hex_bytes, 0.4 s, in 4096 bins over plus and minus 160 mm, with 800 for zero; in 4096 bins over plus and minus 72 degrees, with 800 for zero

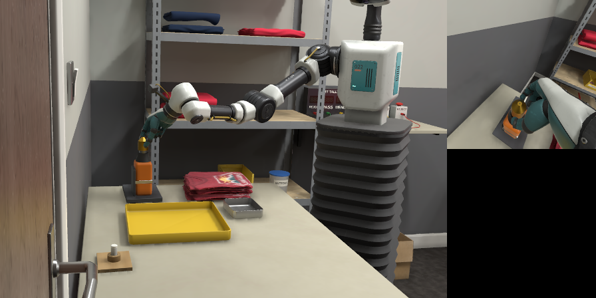R -255 343 1722, -43 88 -19, -41 0 91, 28, tips 15 17 125, 15 77 125, 6 44 74, -10 40 66, -22 39 60. Base. Camera 539, 1 20 98, 100 -4 0

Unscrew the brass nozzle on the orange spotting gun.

800800800800800800D3E8078477FA8077BE7FA800800800800800800800800800800800800
